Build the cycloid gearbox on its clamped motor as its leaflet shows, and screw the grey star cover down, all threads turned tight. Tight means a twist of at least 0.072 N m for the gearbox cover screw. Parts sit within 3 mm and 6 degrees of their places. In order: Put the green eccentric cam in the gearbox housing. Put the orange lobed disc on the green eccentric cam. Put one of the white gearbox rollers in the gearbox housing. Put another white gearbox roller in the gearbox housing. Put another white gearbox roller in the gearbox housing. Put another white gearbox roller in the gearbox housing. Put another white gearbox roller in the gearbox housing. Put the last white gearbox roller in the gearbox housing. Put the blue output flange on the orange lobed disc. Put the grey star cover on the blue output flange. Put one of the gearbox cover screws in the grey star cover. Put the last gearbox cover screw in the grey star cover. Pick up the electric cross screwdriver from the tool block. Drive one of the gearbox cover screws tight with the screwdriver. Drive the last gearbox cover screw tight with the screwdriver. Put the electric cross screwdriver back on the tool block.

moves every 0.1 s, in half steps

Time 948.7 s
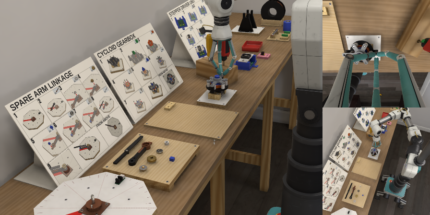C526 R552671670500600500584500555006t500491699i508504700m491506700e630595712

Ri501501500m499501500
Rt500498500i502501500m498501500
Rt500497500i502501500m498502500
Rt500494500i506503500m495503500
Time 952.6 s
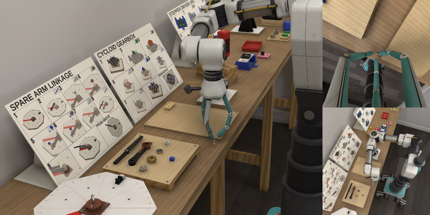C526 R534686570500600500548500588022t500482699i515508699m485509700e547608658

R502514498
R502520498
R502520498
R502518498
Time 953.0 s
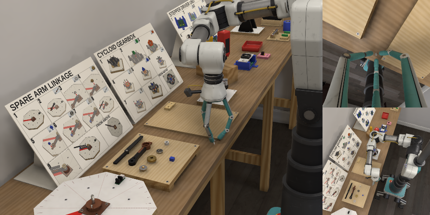C526 R534689570500600500548500588022t500482699i515508699m485509700e547609658

R502516498
R500512496
R500510496
hold
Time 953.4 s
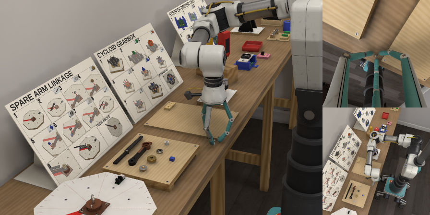C526 R534691570500600500548500588022t500482699i515508699m485509700e547611658

hold
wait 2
Rt500505500i496498500m505497500
hold
Rt500505500m505497500
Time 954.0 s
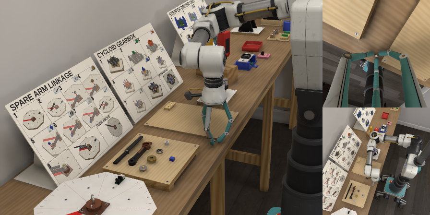C526 R534691570500600500548500588014t500486699i512507699m489507700e547611658

Rt500505500i496498500m505497500
Rt500505500i496498500m505497500
Rt500505500i496498500m505497500
Rt500501500i499499500m502498499
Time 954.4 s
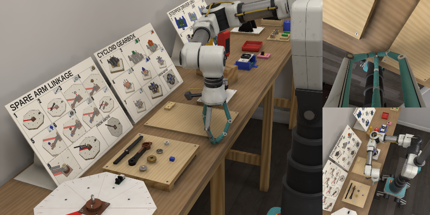C526 R534691570500600500548500588006t500491700i510506700m493504700e547611658

Rt500504498i494497498m506496497
hold
Ri494497497m505498498
Rt500503499i494496497
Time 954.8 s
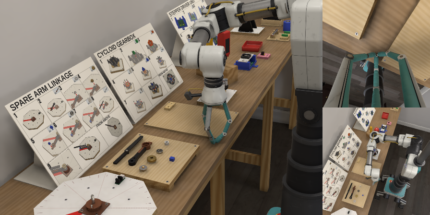C526 R534691570500600500548500588005t500491699i509506700m494503699e547611658

Ri495496498
Ri496496498
hold
R500494498
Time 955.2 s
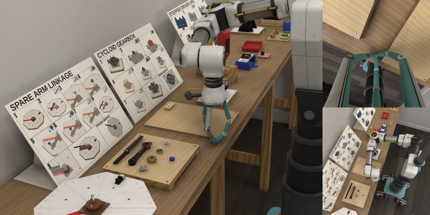C526 R534691570500600500548500588005t500491699i510506699m494504699e547611658

R502474500
R502450504
R502422522
R504406546
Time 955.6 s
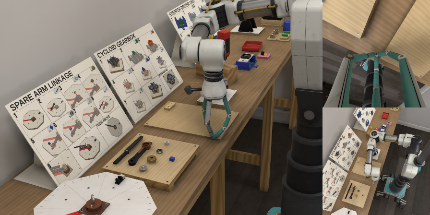C526 R534685572500600500548500588005t500491699i510506699m494504699e547607660

R507404581
R511410611
R511424635
R512438647
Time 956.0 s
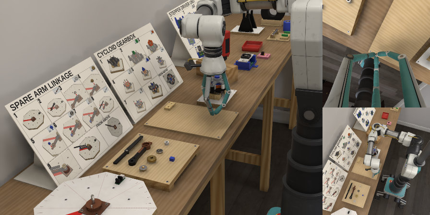C526 R536670588500600499548501588005t500491699i510506699m494504699e555598675

R513454656
R515464660i495495498m504499499
R515476660e638476609
R515486658
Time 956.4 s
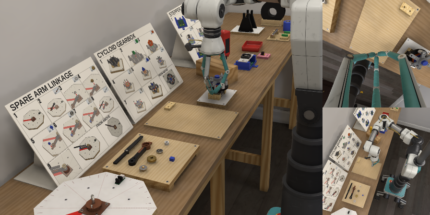C526 R538664614500600499548501588005t500491699i510505699m494504700e576594695

R514494648
R511502635
R509510613i494498498m504497498
R509516591
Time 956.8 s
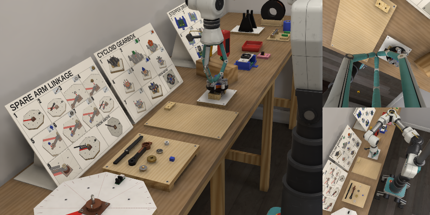C526 R540664637500600499548501588005t500491699i510504699m494505700e596593706

R505522561
R503524534
R501520514
R502510504502500500500
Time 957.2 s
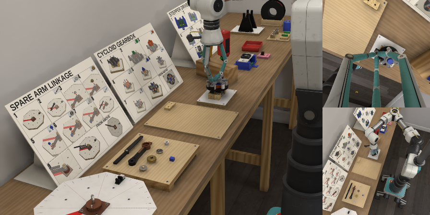C526 R540668646500600499548500588005t500491699i510505699m494505700e603595708

hold
hold
hold
hold
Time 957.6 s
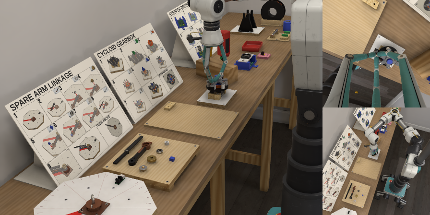C526 R541668646500600500548500588005t500491699i510505699m494505700e603595708

hold
R500500498i493498498m504496498
R500502498
R500504498
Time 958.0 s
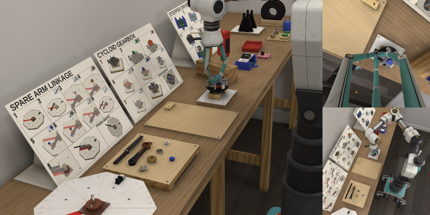C526 R541669646500600500548500588005t500491699i508506699m493503700e603595708

R500506496i495496498m504498498
R500506496
R500506496
R500506498i496495498m504500499
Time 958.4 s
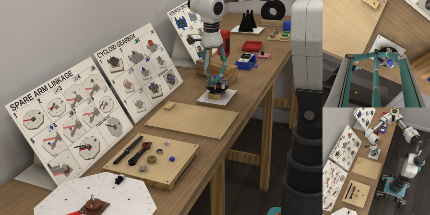C526 R540670646500600500548500588005t500491699i509506699m493503699e603595708

R500508498
hold
hold
hold
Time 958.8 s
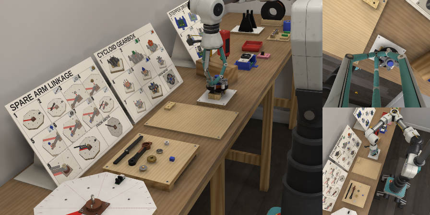C526 R540671646500600500548500588005t500491699i509505699m494505700e603596708

hold
Rt500502499i497498499m502499499
Rt500499500i499500500m500499500
Ri501501500m499501500
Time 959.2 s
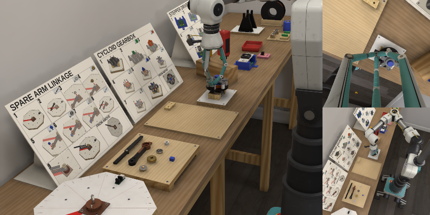C526 R540671646500600500548500588006t500490699i509505699m493505700e603596708

Rt500498500i502501500m498501500
Rt500498500i502501500m498502500
Rt500497500i503501500m497502500
Rt500494500i505503500m493504500
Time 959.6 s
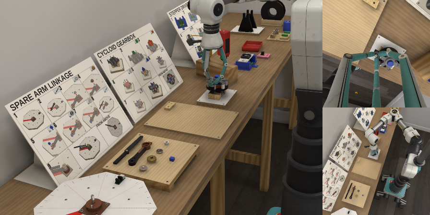C526 R540671646500600500548500588013t500487699i512507699m490507700e603596708

Rt500495500i503502500m493503500
Rm495502500
Rm499500500
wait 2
R502474498500502500500t500494500i505503500m495502500
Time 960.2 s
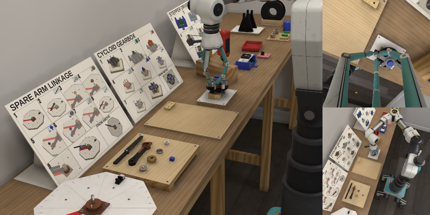C526 R540671646500600500548500588022t500483699i515508699m485509700e603596708

R502446498500506500500t500488500i510506500m490505500e510472505
R504412504500518500500t500484500i514508500m486508500
R505386512500532500500t500483500i515509500m485509500
R511368533500542500500i511506500m489507500
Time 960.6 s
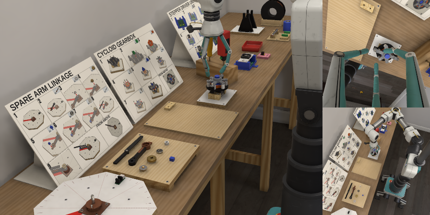C526 R541657648500600500558500582059t500463699i531518700m469518700e604590709

R518360556500550500500
R527366582500554500500
R534378603500556500500i501501500m499500500
R540398624500556500500e601466512
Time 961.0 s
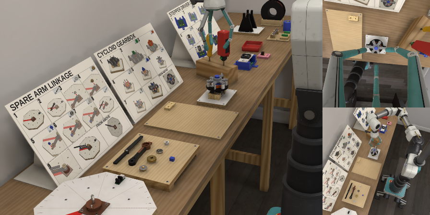C526 R545636662499600500579501561067t500460699i535520699m465520700e615582711

R543416636502556498500
R547436644502556498500
R546454648502554498500
R545472644502552500500
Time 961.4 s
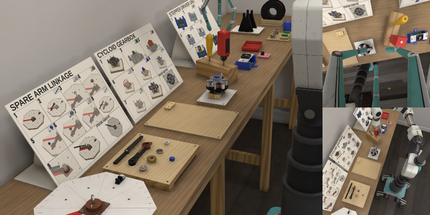C526 R552626686500600500594500533067t500460699i535520699m465520700e631580712

R542488632502546500500
R537504611502540500500
R529516589502532498500
R520524556502522500500
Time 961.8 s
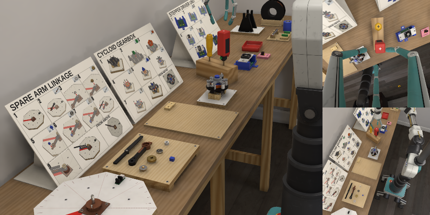C526 R558627704500600500599500511067t500460699i535520699m465520700e641581712

R510528529502514500500
R505520508
R502510500
hold
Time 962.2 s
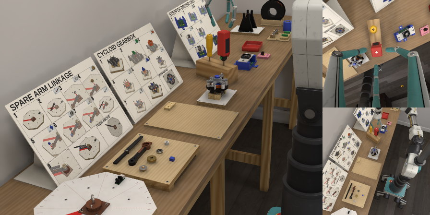C526 R559631707500600500600500507067t500460699i535520699m465520700e644583711

hold
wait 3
R502514496500488500500
R504532496500478500500
R506554496500476500500
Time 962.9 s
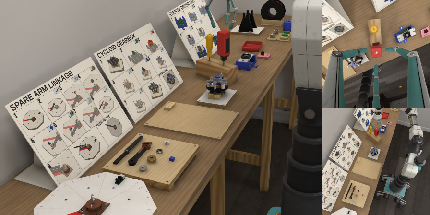C526 R559633707500600500599500512067t500460699i535520699m465520700e645583711

R504568496500480500500
R504580496
R502584498
R502580498
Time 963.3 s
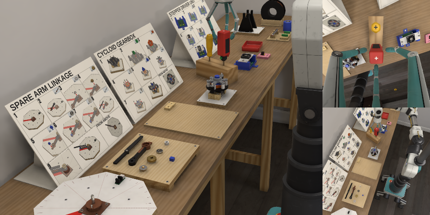C526 R560645707500600500598500521067t500460699i535520699m465520700e647587711

R500570496
R500554496
R500540496
R502532496
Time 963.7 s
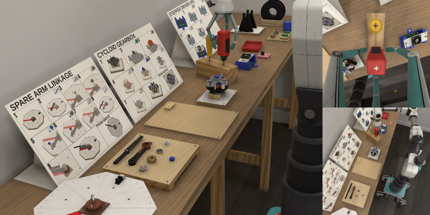C526 R559656707500600500598500521067t500460699i535520699m465520700e648589711

R502528496
R502520498
hold
R500502498
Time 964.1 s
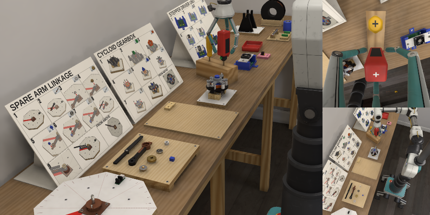C526 R560660707500600500598500521067t500460699i535520699m465520700e649590711

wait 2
Rt500503500i498499500m503499500
Rt500505500i496497500m505498500
hold
Rt500505500i496497500m504497500
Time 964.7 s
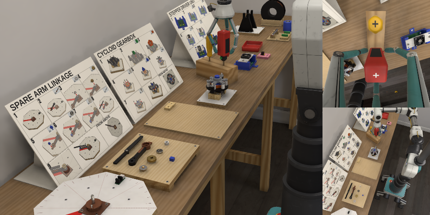C526 R560660707500600500598500521059t500464699i532518700m469518700e649590711

Rt500505500i496498500m504497500
Rt500505500i495498500m504497500
Rt500505500i495498500m505497500
Rt500499500i496498500m505497500
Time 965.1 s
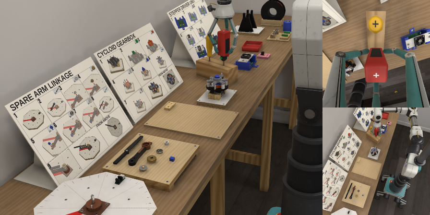C526 R560660707500600500598500521048t500469700i527516700m474515700e648590711

Rt500499500i496497500m505497500
Ri500499500m505497500
Rm505497500
Rm505497500
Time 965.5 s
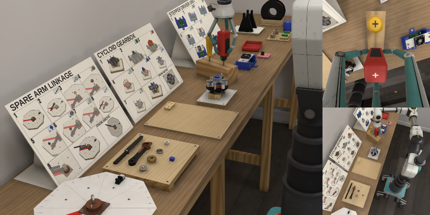C526 R560660707500600500598500521044t500468700i526515700m479512700e649590711

Ri499500500m501499500
Rt500515496i481489494m517490493
Rt500529491i464479486m534480484
Rt500539485i453473476m546473474
Rt500537486
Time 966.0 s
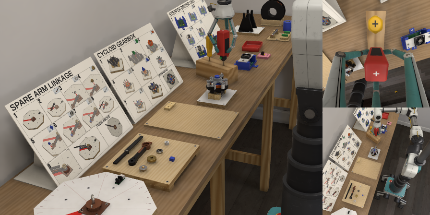C526 R560660707500600500598500521037t500472698i523514699m483510699e649590711

Rt500536487i455472477m544475476
Ri455470477
Rt500534488
Ri455470476
hold
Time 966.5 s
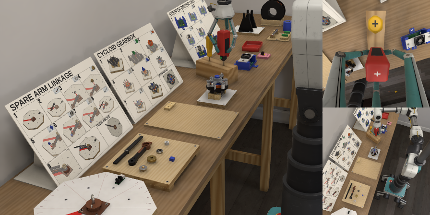C526 R560660707500600500598500521036t500472698i522515699m484510698e648590711

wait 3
R498492498i456469476
hold
hold
R500470496e504488500
R500444496
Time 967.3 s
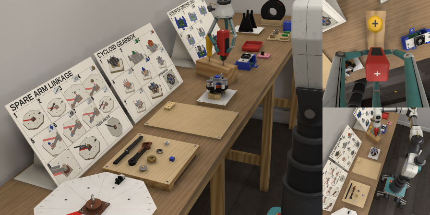C526 R559659707500600500598500521036t500472698i523514699m484510698e648590711

R500412496
R501390492
R496378470
R491380439
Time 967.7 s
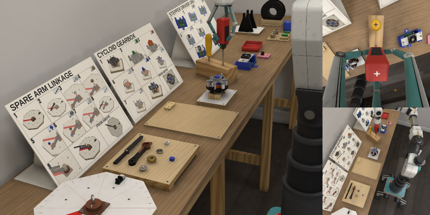C526 R559644706500600500598500521036t500472698i523514699m485510698e647586711

R484404400
R478436372e445476506
R477466362e441478505
R479484366500500498500
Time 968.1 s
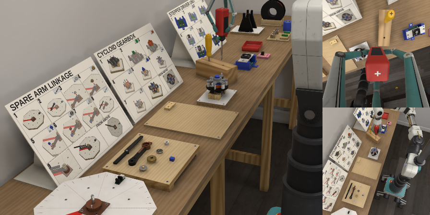C526 R556632688500600501598500521036t500472698i523514699m485510698e638582712

R483498384
R486508405i454469475m541475476
R491516433
R495520459
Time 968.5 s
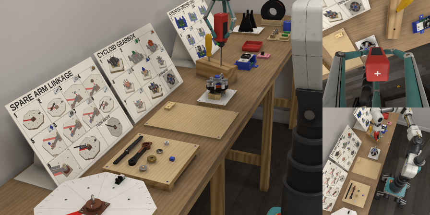C526 R553633672501600501598499521036t500472698i523514699m485510698e629580712

R500516480
hold
hold
hold
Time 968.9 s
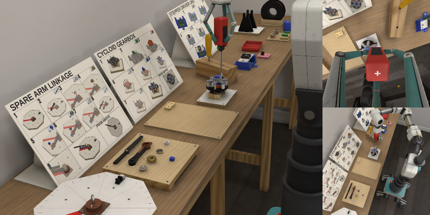C526 R553636670500600500598499521036t500472698i523514699m485510698e628581712

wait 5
R500498496
hold
hold
hold
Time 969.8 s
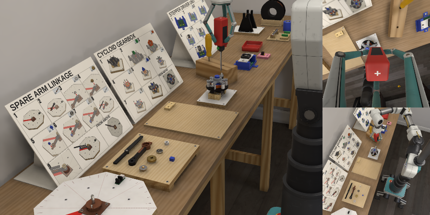C526 R553636670500600500598500521036t500472698i523514699m485510698e628581712

hold
R502500494504498500500i454469474m541475477
R503502490508498501500
R503502490
hold
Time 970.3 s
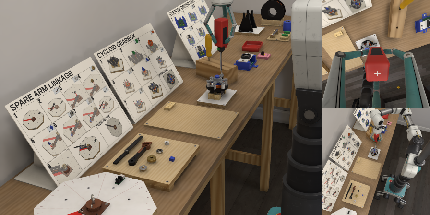C526 R553637669500600503598499522036t500472698i523514699m485510698e627581712

hold
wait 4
R502496498
R502498496
R504500496
